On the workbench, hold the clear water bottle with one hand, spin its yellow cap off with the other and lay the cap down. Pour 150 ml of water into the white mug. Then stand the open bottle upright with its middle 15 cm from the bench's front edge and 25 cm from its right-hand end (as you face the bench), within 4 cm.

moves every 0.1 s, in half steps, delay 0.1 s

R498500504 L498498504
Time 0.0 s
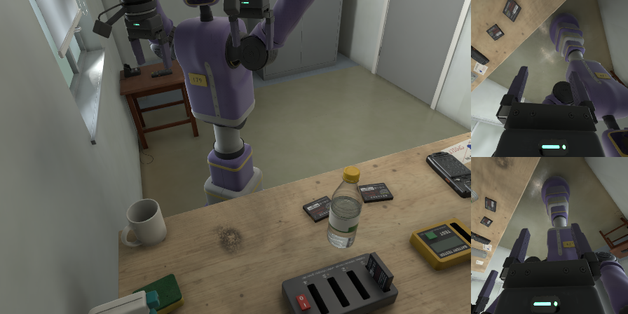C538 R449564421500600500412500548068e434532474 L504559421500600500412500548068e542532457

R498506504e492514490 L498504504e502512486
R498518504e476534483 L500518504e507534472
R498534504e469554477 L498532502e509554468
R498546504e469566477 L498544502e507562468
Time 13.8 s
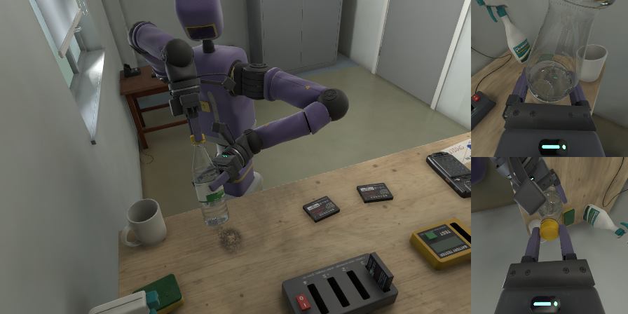C538 R469600398511591461551461424030e433561464 L469624384435508424431536563058e551602429

R498498506489406540500
R498498506491404540500
R498500506491404540500
R498500506489406540500e500512490
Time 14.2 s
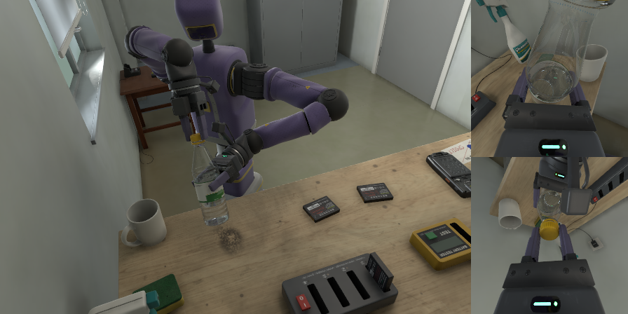C538 R469600397511591460597481484030e430563462 L468624384435508424431536563058e551601429

R498500506489406540500
R498498508491406542500
R498498506491404542500
R498500506491404540500
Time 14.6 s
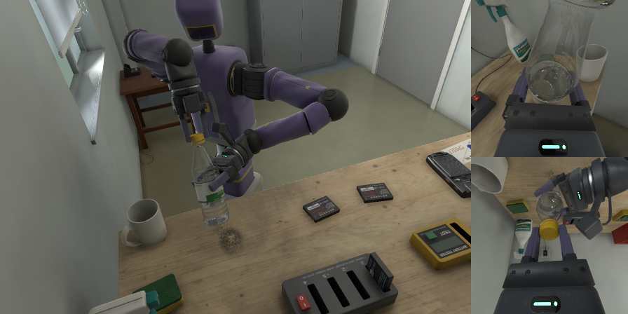C538 R469600398511591460583513554030e429565461 L468624384435508424431536563058e551602429

R496500506491406540500
R496500506489406542500
R496498506489406542500
R498498506491406542500
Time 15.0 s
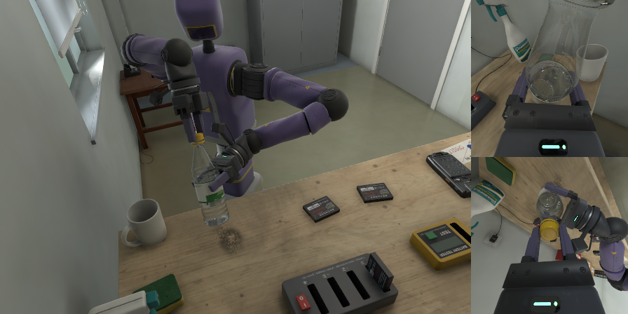C538 R469600398512591460519538591030e428567460 L468624384435508424431536563058e551602429

R498498506491406542500
R496500506489406542500
R496500506489406542500
R496498506489406542500
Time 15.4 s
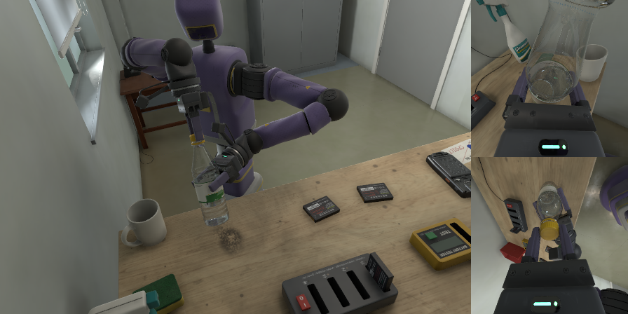C538 R469600398512591460443539572030e427569459 L468624384435508424431535563058e551602429

R498498506489404542500e508504496
R498498506489404542500
R500498506489408540500
R498498504491422534500
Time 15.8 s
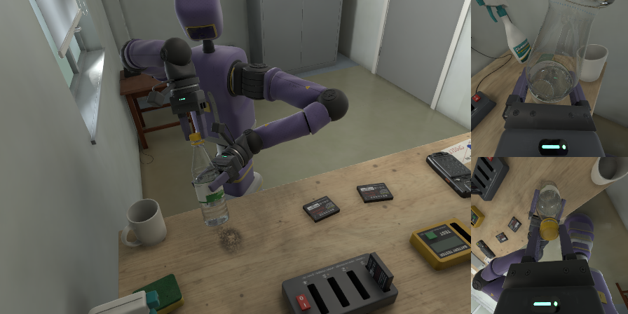C538 R469600398512591461402516509030e427570458 L468624384435508424431536563058e551601429

R498498504493440526500
R498496506494466514500
R498492508
hold
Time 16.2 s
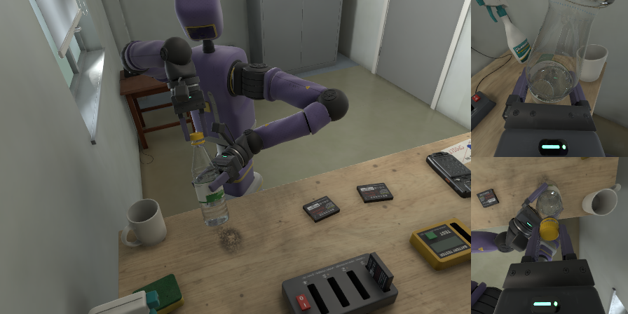C538 R469599398511591461404500472030e427570458 L468624384435508424431536563058e551602429

hold
hold
R498492508
R496484512
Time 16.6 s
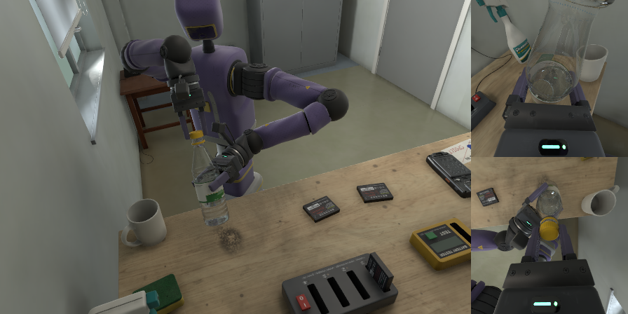C538 R469599398511591461404500472030e427570458 L468624384435508424431536563058e551602429

R494476518 L498496500
R494474520 L498496494498500498500
R492484518498500500500 L496498484498498494500
R488500510496500500500 L495500472498496490500
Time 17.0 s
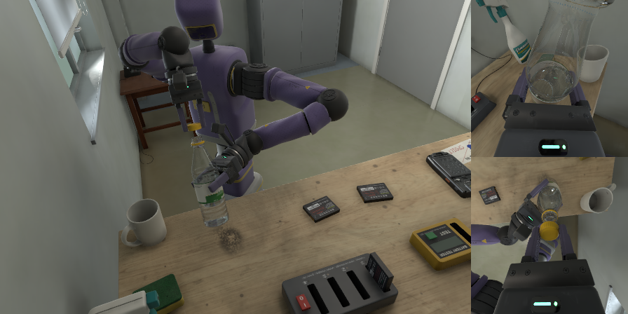C538 R468594401512591461404500472030e425567460 L468624382435508424431537563058e550601428

R482528496490502500500 L493502460496494486500
R476556483486502500500 L493502452494494482500
R471576477486502500500 L493500450494494482500
R473588477484502498500 L495500454496494484500
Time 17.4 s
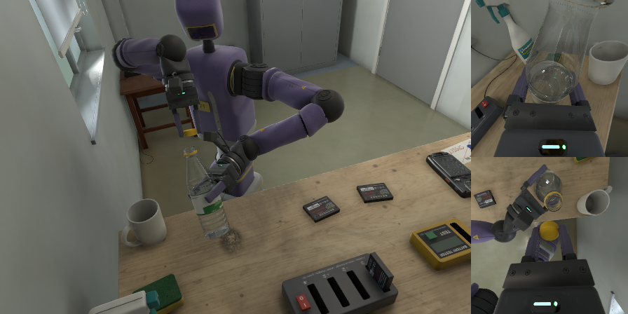C538 R463603398511588453404498473030e418572460 L467625372439513421434546559058e545599423

R478592481484502498500 L495500464496494486500
R480596486488500500500 L497498474496496490500
R484598492490500500500 L498498480498496492500
R486600492490502500500 L498498484498496492500
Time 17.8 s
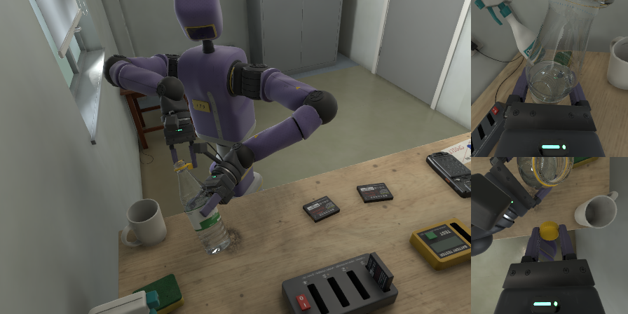C538 R459624393511582444403495474030e411582458 L466626363443516419436554555058e541598420

R486596492490502500500 L498498488498498494500
R488592492490500500500 L498498488498498494500
R492582492 L498498486498498494500
R494572492496502500500 L498498486498498494500
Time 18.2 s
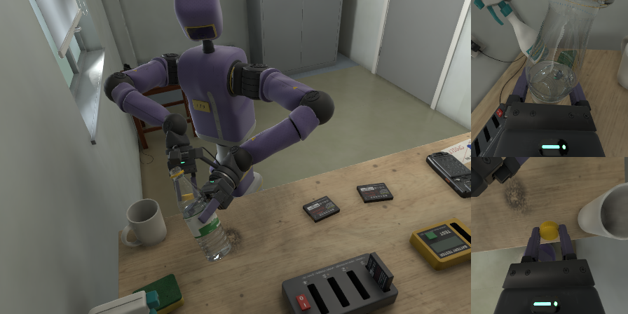C538 R456646391511578439403494475030e410594455 L465626359446518418438557553058e539597419

R496554494 L498498486498498494500
R498538498 L498498488498498494500
R498522500 L498498488498498494500
R500508502 L498496486498498494500
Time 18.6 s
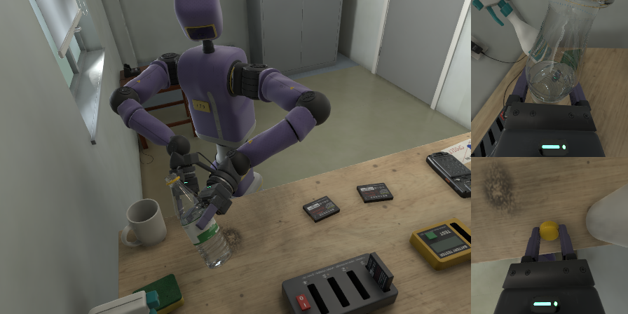C538 R456657389510578438403493476030e412600454 L465626355448519417440560552058e537596418

R500502504 L498496486498498494500
R498500504500500500513 L498498488498498494500
L498498488498498494500
R498496506 L498498488498498494500
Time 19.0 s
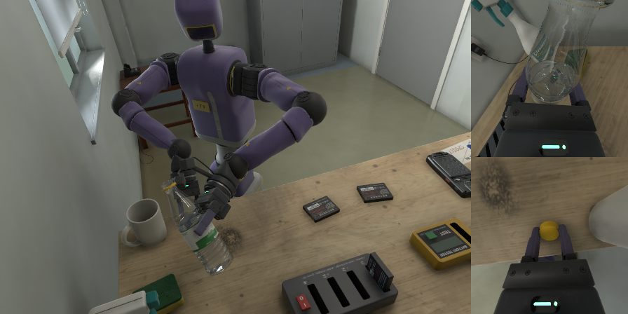C538 R456658389510578438403494476036e412601454 L464627351450521416442564550058e534596416

R498490510 L496498490496498494500
R496480518 L492498494496498492500
R493466528e488470506 L488500502494498490500
R485452536504502500500e480456512 L482502512490498488500
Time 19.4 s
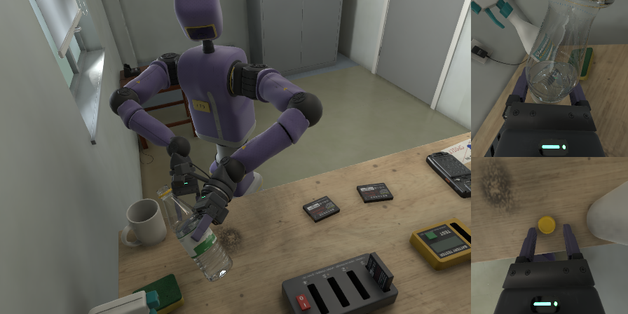C538 R455655391510578438403494476043e409597455 L463627349452521415444568548058e531595415

R473440541508502500500e471452523 L476506521488500486500
R463430541512502500500e467450529 L471508527488500484500e474510487
R453426539516504502500 L469508529486500482500
R445424537520506502500 L471506529486500482500
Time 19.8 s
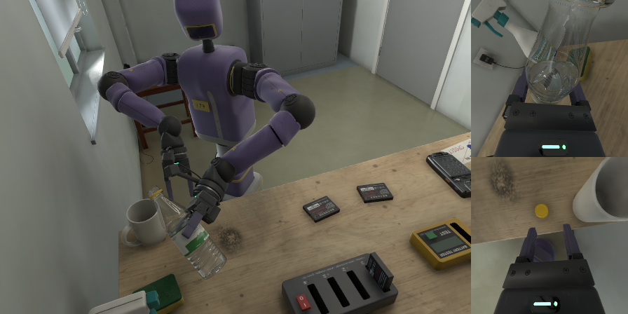C538 R448642399509582443403495477043e402585462 L457629353455518413452578541058e525596413

R443422535520506500500 L475504527488500486500
R445422535520506500500 L479504522490500488500
R445422537520506500500 L482502516492500490500
R445424535520506502500 L490500512
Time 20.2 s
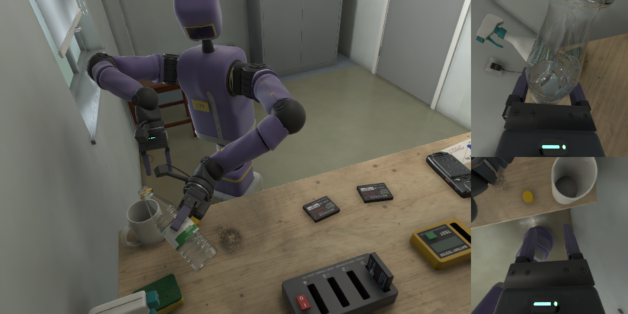C538 R436625406507589455402498481043e396577472 L452631357457515411461585534058e521597411

R449430533520504502500 L496500508498502498500
R455438529516504500500
R467454523512504500500
R480472516508502500500 L500496504
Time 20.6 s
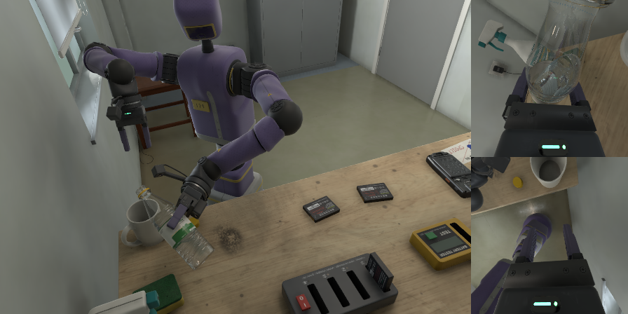C538 R425610413505594467401500485043e394572477 L451631358456515411462586533058e520597411

R492486508
hold
hold
L500502502494498494500
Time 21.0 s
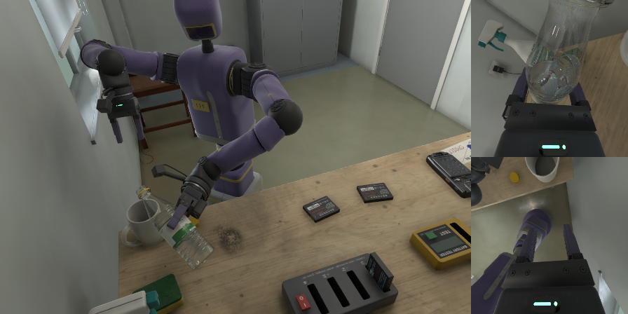C538 R424608414505595469401500485043e394572477 L451631358456515411462586533058e520597411

L500508502488498488500
L502514500484500480500e486522496
L506516498479500476500
L506508500479500476500
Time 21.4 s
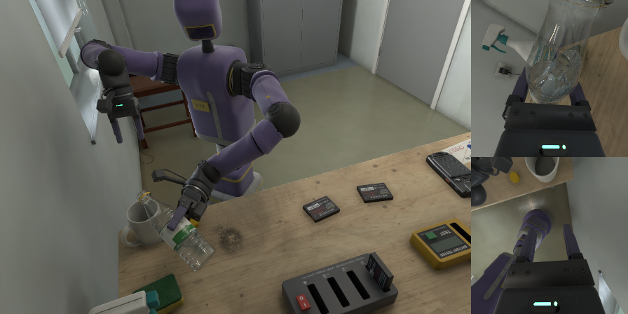C538 R424608414505595469401500485043e394572477 L451634357458511410472593524058e519601411

L504500502479500476500e494514500
L502492502482500478500
L502486502486500484500
R498500504 L500486504490500488500
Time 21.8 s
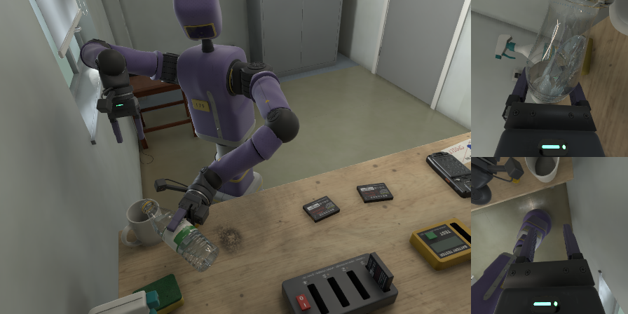C538 R424608414505595469401500485043e394572477 L452634357460504409488599510058e518602411

L500488504492500492500
L500490504494500494500
L500490504496500494500
L498492504496500494500
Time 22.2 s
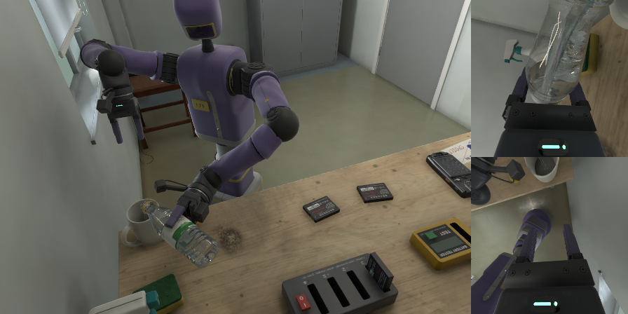C538 R424608414505595469401500485043e394572477 L452632357460502408494600505058e518601411

L498492504496500494500
L500494504496500496500e500510500
L500494502e500514500
R500498504 Le500508500
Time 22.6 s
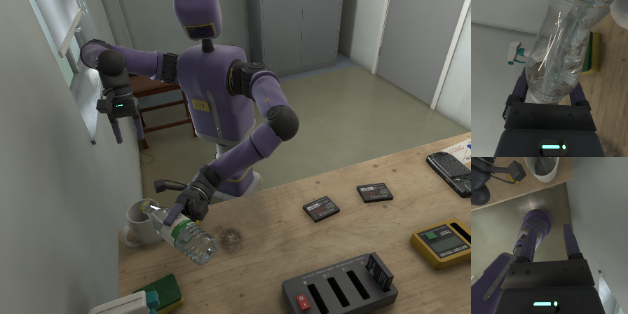C538 R424608414505595469401500485043e394572477 L452632357460501408497600502058e519602411

L500496504498500498500
L500496504
L500494504498500498500
hold
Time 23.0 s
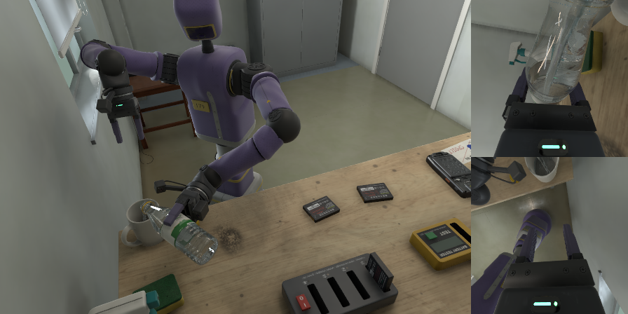C538 R424608414505595469401500485043e394572477 L452631357460501408498600502058e519602411

L498496504498500498500
hold
L500496504
L500494504498500498500
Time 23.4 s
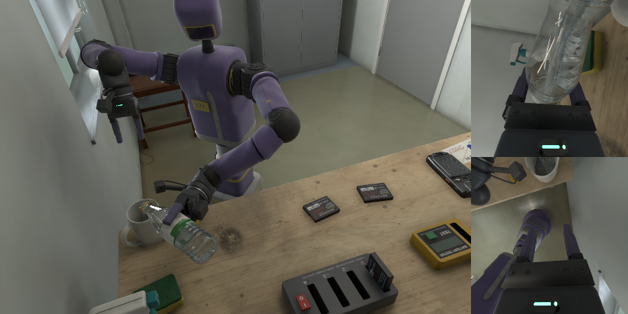C538 R424608414505595469401500485043e394572477 L452631357460500408499600501058e519602411

hold
L500496504498500498500
L500496504
L498494504
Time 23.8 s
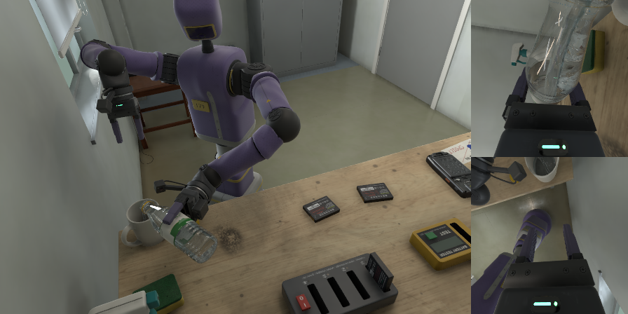C538 R424608414505595469401500485043e394572477 L452631357460500408500600500058e519602411

L498494502498500498500
L500494502
L500496504498500498500
L500496504
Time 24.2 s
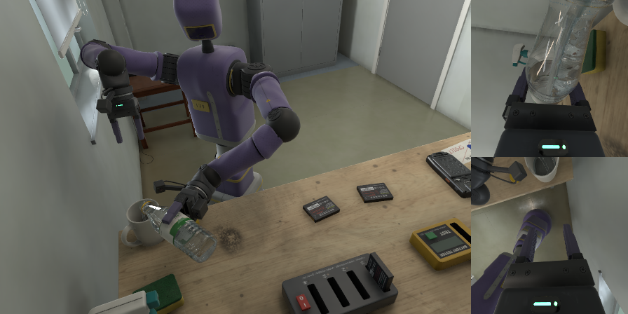C538 R424608414505595469401500485043e394572477 L452630357460499408501600499058e519602411

L500496504
L500494504498500498500
hold
L500496504498500498500
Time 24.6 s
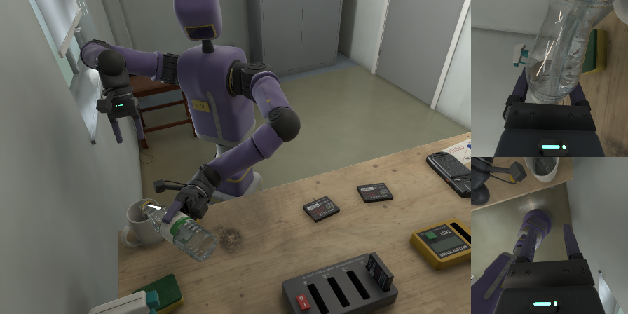C538 R424608414505595469401500485043e394572477 L452629357460499408502600498058e519602411

L500494504
hold
L498496504498500500500
hold
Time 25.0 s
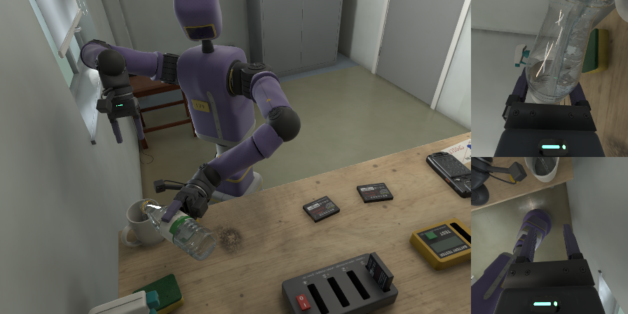C538 R424608414505595469401500485043e394572477 L452629357460498408503600497058e519602411

hold
hold
hold
hold
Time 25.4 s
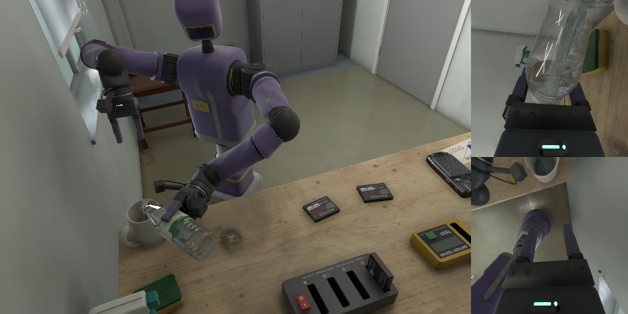C538 R424608414505595469401500485043e394572477 L452629357460498408503600497058e519602411

hold
L500502502502500502500
L502506502506500506500
L502510502510500510500
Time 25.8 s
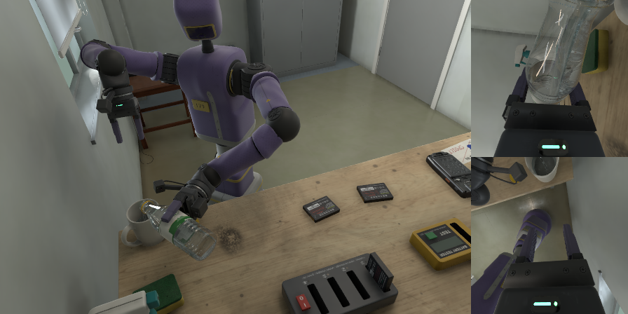C538 R424608414505595469401500485043e394572477 L452630357460499408501600498058e519602411

L502514504512500516500
L500518504516500520500
L498518504521500524500
L498506506523500525500e498502500
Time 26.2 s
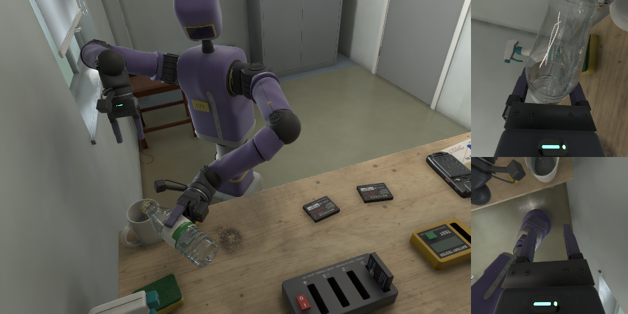C538 R424608414505595469401500485043e394572477 L452634357460504409488599510058e520605411

L496492508523500527500
L496484508523500527500
L498484508523500527500
L502484508523500527500
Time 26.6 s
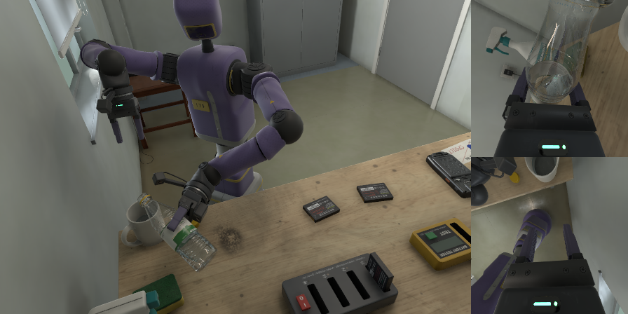C538 R424608414505595469401500485043e394572477 L451633358458512410467590527058e522604412

L510486508523500527500
L518490510523502527500
L524494509523502527500e528494509
L528496509523500527500
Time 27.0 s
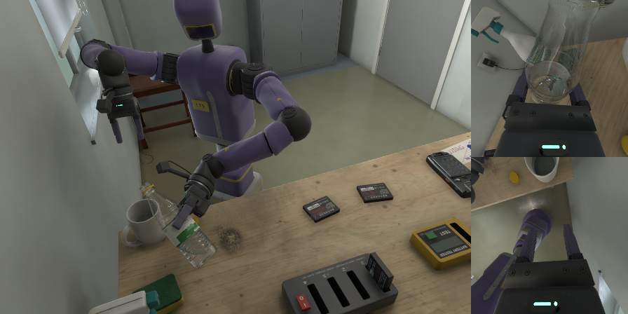C538 R424608414505595469401500485043e394572477 L454631359454519413449574543058e529603414

L528498511523500527500
L528498511525500527500
L526498509523500527500
L526498509523500527500
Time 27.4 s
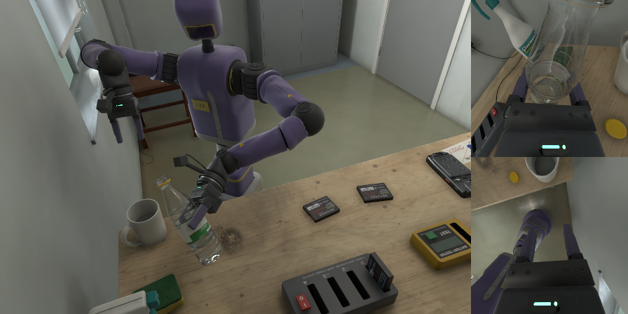C538 R424608414505595469401500485043e394572477 L461631361449525417435552556058e537603418

L528498511523500527500
L528498511523500527500
L528500509523500527500
L526500509523500527500
